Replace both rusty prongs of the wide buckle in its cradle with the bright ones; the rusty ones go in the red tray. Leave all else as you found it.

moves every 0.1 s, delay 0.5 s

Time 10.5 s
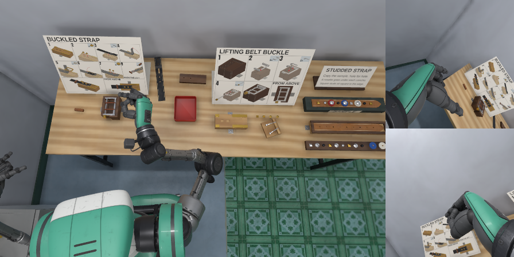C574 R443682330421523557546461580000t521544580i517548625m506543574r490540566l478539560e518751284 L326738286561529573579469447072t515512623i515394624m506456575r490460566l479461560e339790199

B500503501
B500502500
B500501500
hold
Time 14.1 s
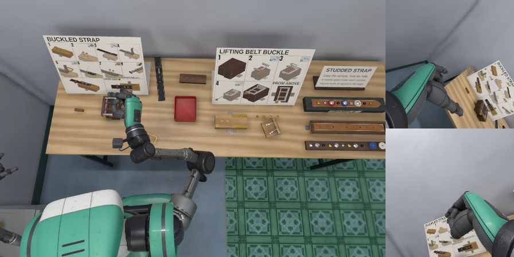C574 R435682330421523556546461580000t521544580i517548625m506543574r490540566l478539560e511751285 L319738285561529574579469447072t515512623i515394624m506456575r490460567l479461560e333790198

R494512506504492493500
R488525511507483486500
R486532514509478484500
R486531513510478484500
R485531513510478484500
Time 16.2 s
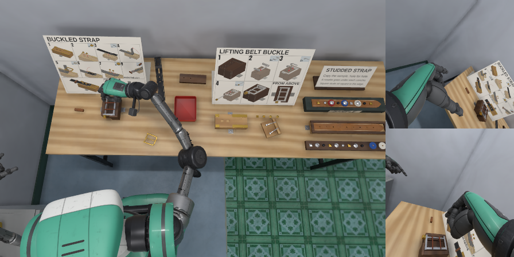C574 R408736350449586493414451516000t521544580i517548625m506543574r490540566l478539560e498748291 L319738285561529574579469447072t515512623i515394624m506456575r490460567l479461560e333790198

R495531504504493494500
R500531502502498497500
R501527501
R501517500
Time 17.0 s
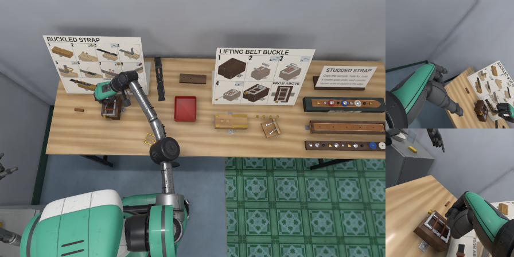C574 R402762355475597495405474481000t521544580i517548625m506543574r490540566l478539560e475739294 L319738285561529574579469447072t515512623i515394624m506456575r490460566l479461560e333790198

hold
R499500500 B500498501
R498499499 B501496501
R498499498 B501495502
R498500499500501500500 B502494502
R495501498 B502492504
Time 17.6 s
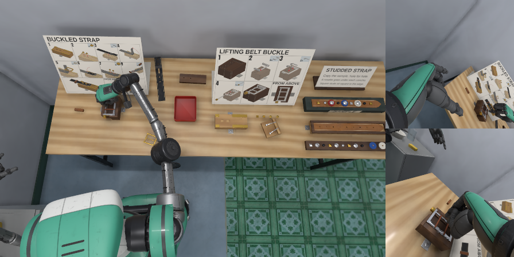C574 R401762355475597495405474481000t521544580i517548625m506543574r490540566l478539560e475740294 L319738285561529574579469447072t515512623i515394624m506456575r490460567l479461560e332790198

R494499497500501500500 B503490504
R494499497 B502488505
R494499497500501500500 B503487505
R493500497500501500500 B503486506
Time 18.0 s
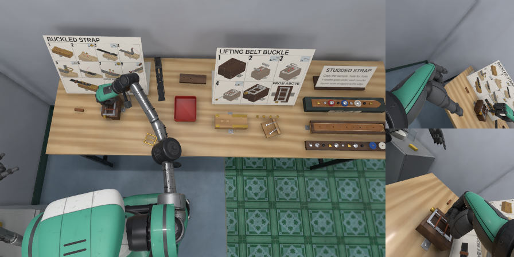C574 R402762355475597495405474481000t521544580i517548625m506543574r490540566l478539560e476740295 L320738285560529574579469448072t515512623i515394624m506456575r490460567l479461560e334790198

R493500497500502500500e502500500 B504486506
R492500497 B504485506
R492499496500501501500 B504484506
R491500496500501501500 B504483507
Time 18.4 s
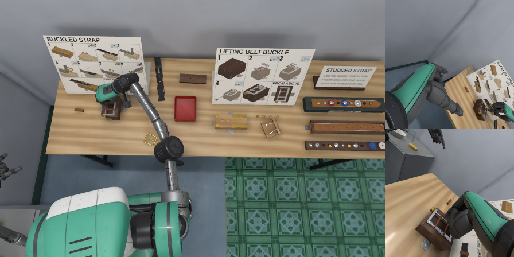C574 R401762355475597495405475481000t521544580i517548625m506543574r490540566l478539560e479741297 L324738285559529575580469449072t515512623i515394624m506456575r490460567l479461560e339790198

R492500496500502500500 B504483507
R491499496 B504483507
R490500496500501500500 B504483507
R491499496500501500500 B504484507
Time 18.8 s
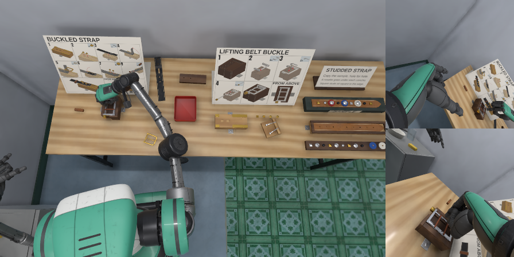C574 R401762355475597495405474481000t521544580i517548625m506543574r490540566l478539560e483741300 L329738285558529576581469450072t515512623i515394624m506456575r490460567l479461560e345790199

R492500496 B504485506
R492500497500502500500 B503485506
R491500497 B503485506
R493500497 B503487506
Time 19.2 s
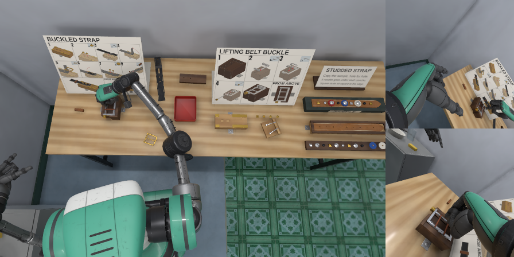C574 R401762355475597495405474481000t521544580i517548625m506543574r490540566l478539560e487741303 L334738285556529577582469452072t515512623i515394624m506456575r490460567l479461560e352790199

R494499497 B503488505
R494500498500501500500 B503489504
R495499497 B502491504
R497499498 B502493503
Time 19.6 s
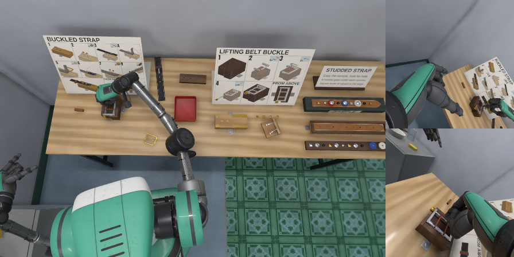C574 R401762355475597495405474482000t521544580i517548625m506543574r490540566l478539560e490742305 L338738286555529578583469453072t515512623i515394624m506456575r490460567l479461560e358790200

R496500498500501500500 B501494502
B501495502
hold
R500499499
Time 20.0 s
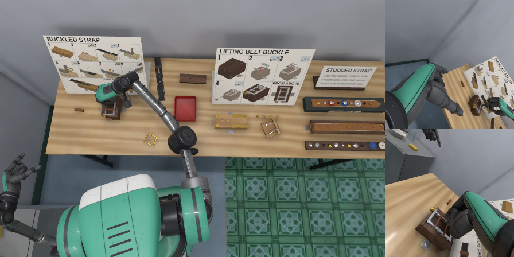C574 R402762355475597495405474481000t521544580i517548625m506543574r490540566l478539560e492742307 L342738286554529579583469454072t515512623i515394624m506456575r490460567l479461560e363790200

hold
hold
hold
hold
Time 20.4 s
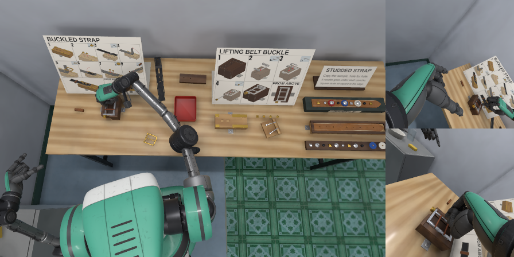C574 R402762355475597495405474482000t521544580i517548625m506543574r490540566l478539560e493742308 L343738286553529579584469455072t515512623i515394624m506456575r490460567l479461560e365790200

L506498506502509507500t500496501i500504501
L511496512504518514500t500490502i500509502
L514495515504522518500t500489501i500512501
L514495514505522519500t500487500i500513500
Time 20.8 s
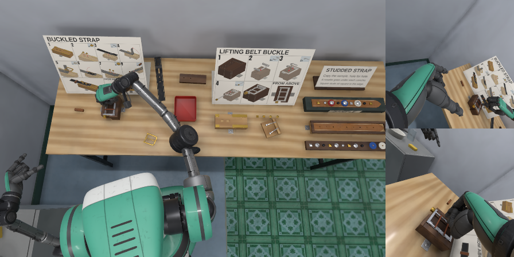C574 R401762354475597495405474482000t521544580i517548625m506543574r490540566l478539560e493742308 L343738286554529579584469455072t515512623i515394624m506456575r490460567l479461560e365790200

L515496514506522519500t500490500i500511500
L515496514506521519500t500489500i500512500
L515496514506520520500t500488500i500512500
L514496513507519520500t500489500i500512500
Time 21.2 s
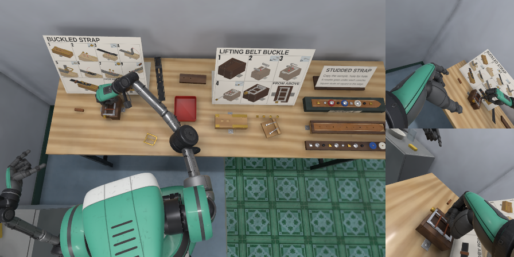C574 R402762354475597495405474482000t521544580i517548625m506543574r490540566l478539560e493742308 L347737289563536569577484438058t515503625i515404626m506456575r490460566l479461560e361789203

L515497513508519520500t500490500i500512500
L516497513509519520500t500491500i500505500
L516498513509519520500t500492500i500505500
L516499513509519520500t501491498i501513497m500500499r500500499l500499499
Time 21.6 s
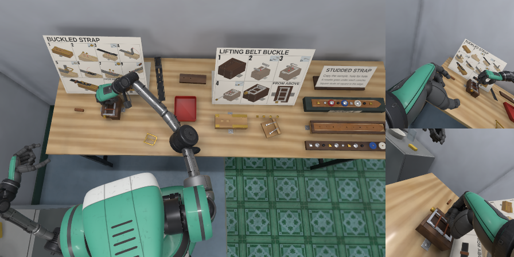C574 R402762355475597495405474482000t521544580i517548625m506543574r490540566l478539560e493742308 L353736295570550551555509417035t515489625i515420625m506456575r490460566l479461560e355786207

L517499513509519520500t500499500i500502500m501500500l500499500
L517500513509518520500t500493498i500506498m500500499
L518502513510518520500t499501500i499495501m500500501
L518503513511518520500
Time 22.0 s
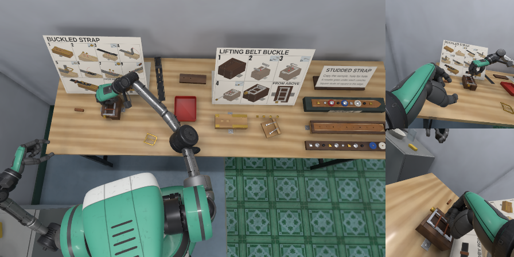C574 R402762355475597495405474482000t521544580i517548625m506543574r490540566l478539560e493742308 L360736300564566538520533408017t515476625i516431626m506456574r490460566l479461560e350782212

L518503513511518520500
L518504513511517520500t500502501
L519506513511517520500
L520507513511518520500
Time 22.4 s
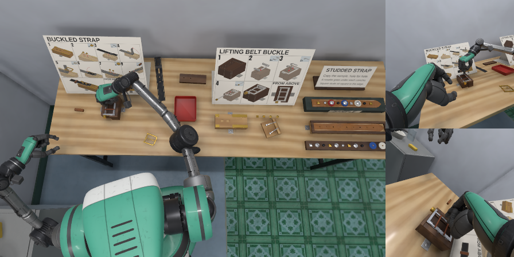C574 R402762355475597495405474482000t521544580i517548625m506543574r490540566l478539560e493742308 L366737305554578532489544411009t515471623i516437624m506456574r490460566l479460560e345777217

L520509513511518520500
L519510513512518519500
L520511513512518519500
L520512514512518519500
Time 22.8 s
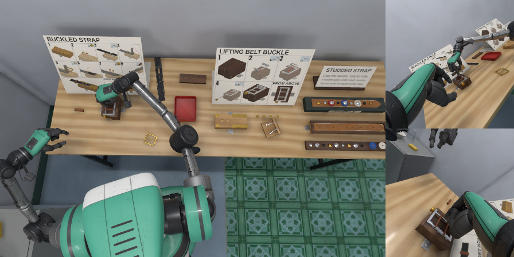C574 R402762355475597495405474482000t521544580i517548625m506543574r490540566l478539560e493742308 L373739311538586533454549426015t515474624i515433625m506456575r490460566l479460560e341772223

L521514514512518520500
L522515514512518519500
L522516514512518519500
L522518515512518519500
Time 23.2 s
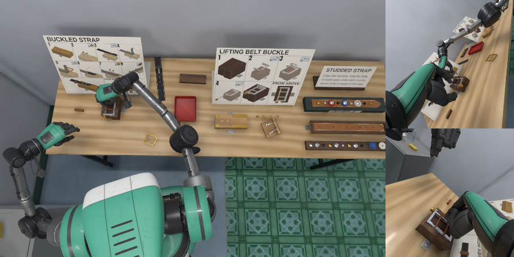C574 R402762355475597495405474482000t521544580i517548625m506543574r490540566l478539560e493742308 L382744317520589540421539452015t515475625i515433625m506456575r490460566l479460560e338767228

L522522516512518519500
L521525517511517517500
L514527515507511511500
L507527513503505505500
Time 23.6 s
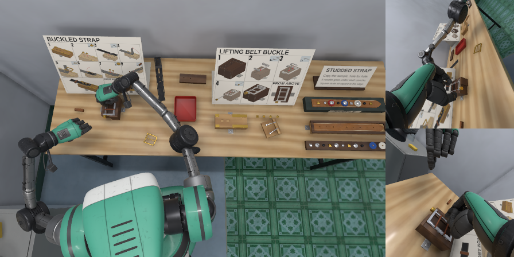C574 R402762355475597495405474482000t521544580i517548625m506543574r490540566l478539560e493742308 L389750323508586550405523476015t515475625i515433625m506456575r490460566l479460560e338764236

L502527511
L501525509
L500516506501500500500
L500505502
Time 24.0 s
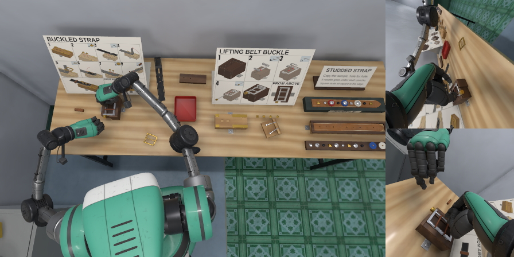C574 R402762355475597495405474482000t521544580i517548625m506543574r490540566l478539560e493742308 L397761331501579561400500500015t515475625i515433625m506456575r490460566l479460560e341766242

hold
hold
hold
R499506499 L502502502500500511500
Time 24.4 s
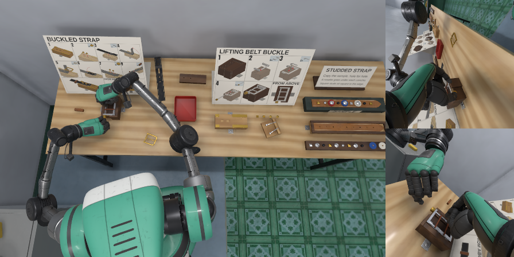C574 R402762355475597495405474482000t521544580i517548625m506543574r490540566l478539560e493742308 L397770334501579561400500501015t515475625i515433625m506456575r490460566l479460560e343769242

R499511498 L503504505500500523500
R499514498 L504504507500500529500
R500514498 L504504506500500529500
R499512499 L504505505501500528500
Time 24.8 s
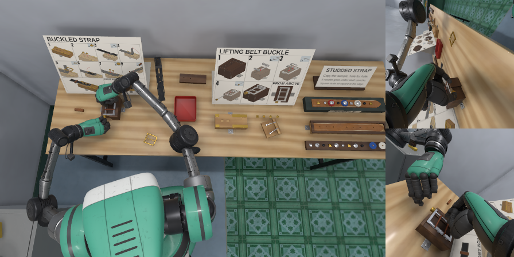C574 R402762355475597495405474482000t521544580i517548625m506543574r490540566l478539560e493742308 L397770335500579562400499501015t515475625i515433625m506456575r490460566l479460560e343769241

R500508499 L503505506501500528500
R500505499 L503505507501500528500
R500505500 L503504508501500526500
L503502508500500518500
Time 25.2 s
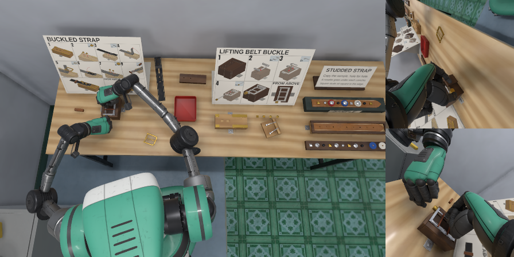C574 R401767354475597495405474482000t521544580i517548625m506543574r490540566l478539560e494745307 L397772337473574562407464501015t515475625i515433625m506456575r490460566l479460560e344764252

R500503500501500500500 L501501508500500511500
L500501506
hold
hold
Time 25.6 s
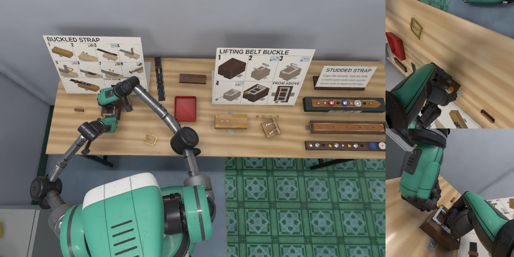C574 R401770354475597495405474482000t521544580i517548624m506543574r490540566l478539560e494747307 L397773340447557563427431501015t515475625i515433625m506456575r490460566l479460560e350761263

Ri500501500
hold
hold
L500501503
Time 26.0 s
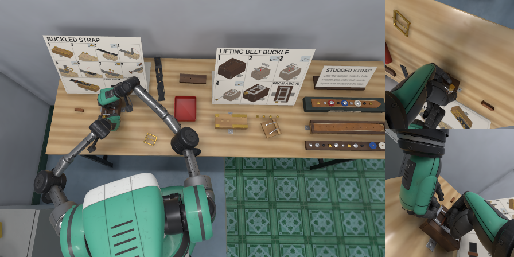C574 R401770354474597495405474481000t521544580i517547624m506543574r490540566l478539560e494747307 L397773342441552562434425501015t515475625i515433625m506456575r490460566l479460560e353760267

Ri500499500 L501502505
L501502504
hold
Ri500501500
Ri500501500
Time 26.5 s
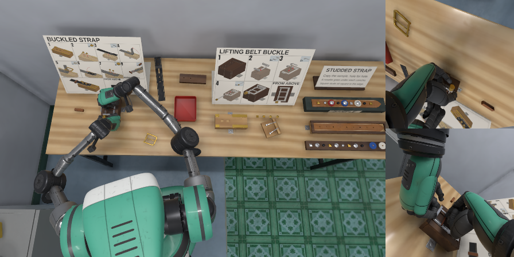C574 R401770354474596496405474481000t521544580i517548624m506543574r490540566l478539560e494747307 L397774343441552562434425501015t515475625i515433625m506456575r490460566l479460560e353760267

hold
Ri500502501 Li499498501
Ri499503501 Lt500496500i499501501
Ri500501500 L500499502t500494500i500504500
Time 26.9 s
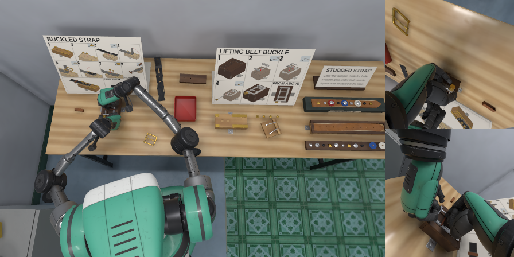C574 R401770354474597496405474481000t521544580i517547624m506543574r490540566l478539560e494747307 L397774343441552562434425501015t515475625i515433625m506456575r490460566l479460560e353760267

Ri500499499 Lt500494500i500507500
Lt500495500i501507500
Lt500495500i501506500
Ri500501500 Lt500495500i500503499
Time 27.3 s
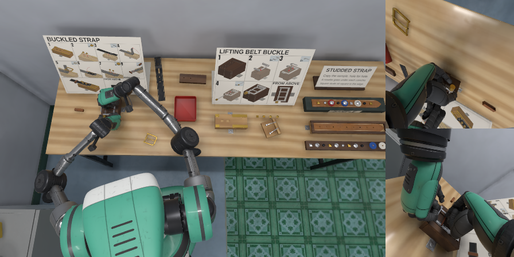C574 R401770354474597496405474481000t521544580i517549625m506543574r490540566l478539560e494747307 L397774343442552562434425501015t515474625i515433626m506456575r490460566l479460560e353760267

Ri500501500 Lt500493498i501510497m500500499
Lt502480492i504523491m500500497r500500498l500500498
Lt504469485i507533483r500500497
L500500500500500499500t503472487i504531485m500500497r500500497l501500497
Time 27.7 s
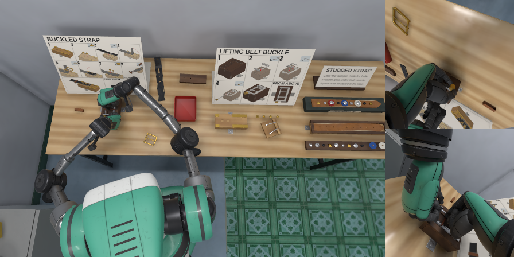C574 R401770353474597495405474481000t521544580i517547624m506543574r490540566l478539560e494747307 L397774344442552562434425501005t515468625i516439626m506456575r490460566l479460560e353760268

L499499500500500492500m500500497r500500497
L498497500500500485500t503480492i503523490m500500497r500500497l501499498
L498498500500500487500i504524490m500500497r500500497l500500498
Ri499502501 Lt504482493i502523490m500500497r500500497l500500498
Lt504481493i501524490m500500497l500500498
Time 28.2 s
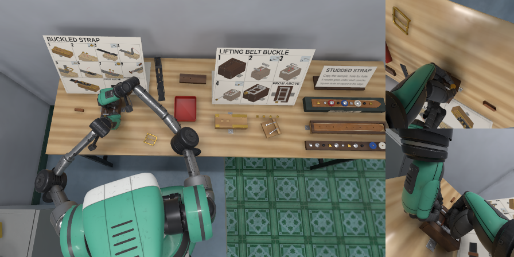C574 R401770354474597495405474481000t521544580i518546624m506543574r490540566l478539560e494747307 L397774344442552562434425501001t515465624i518441626m506456572r490460564l479460558e353760267

Ri499504501 Lt504486496i500519493m500500497r500499497l500499498
Lt504482494i498523490m500500497l500499498
Ri499503501 Lt504482494i499521491m500500497l500499498
Ri499504501 L499499501499500499500t505485495i502516494m500499498r500499499
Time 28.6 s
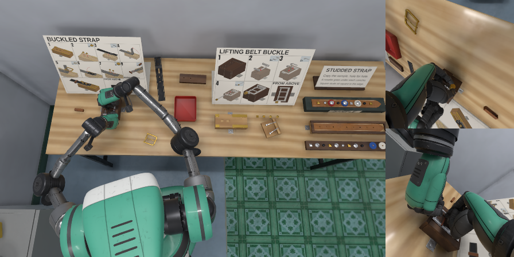C574 R401770353474597495405474481000t521544580i517546624m506543574r490540566l478539560e494747307 L397774344450560563423436500001t514465624i518441626m506456568r490460560l479460554e351761264

L498499501499500491500t505482493i503519492l500499499
L497498501500500485500t506479492i504521491r499498499
Ri499504501 L497499500500500488500t506476490i505524489
L498500500500500494500t506471487i506530485
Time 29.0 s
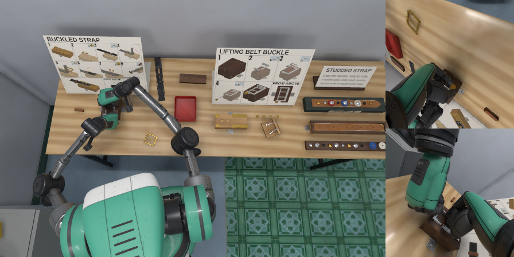C574 R401770353474597495405474481000t521544580i517547624m506543574r490540566l478539560e494747307 L397774344450560563423436500002t514466624i516442626m507456564r490459557l478459552e351761264

Lt506467484i507533482
Lt507466483i508535480
Ri499504501
Ri499505501 Lt507467484i507533482
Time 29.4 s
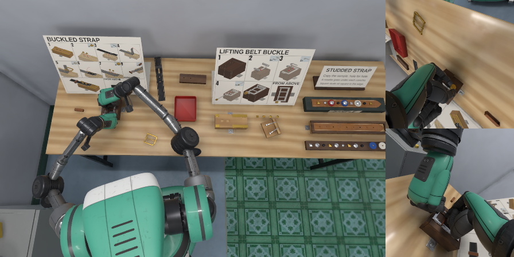C574 R401770353474597495405474481000t521544580i517548624m506543574r490540566l478539560e494747307 L397773344459566562416446501002t515465624i516441626m507455563r490458556l478458551e349762261

L498501500500500499500t507470485i507531483
L497502500499500493500t506471487i506530485
L496502500499500487500t506473488i506529486
L496502500499499489500i506528486
Lt507475489
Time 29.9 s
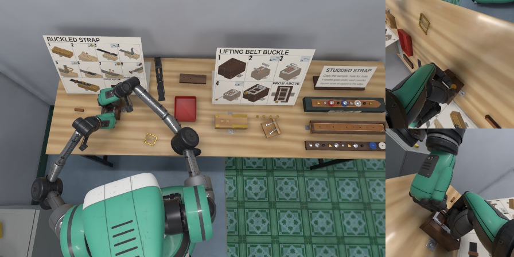C574 R401770354474597495405474481000t521544580i517548625m506543574r490540566l478539560e494747307 L397773344461567563414449501001t515464624i516442625m507455563r490457556l478458551e349763260

L499503501500500499500t508476490i506527487
Li505527487
Ri499506502
hold
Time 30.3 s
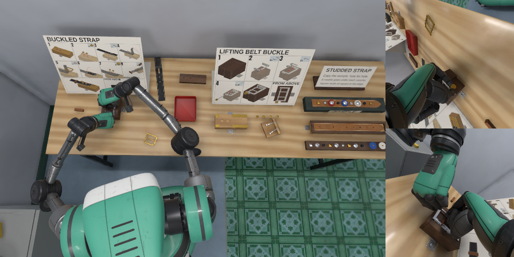C574 R401770353474597496405474481000t521544580i517548625m506543574r490540566l478539560e494747307 L397773344469572562408460501000t513464623i516442626m507455563r490457556l478458551e347764257

Ri499505501 L498503500499500498500
Ri499502500 L497503500499500492500t508475489i505528486
L497502500499500486500
Ri499503501 L497502500499500489500
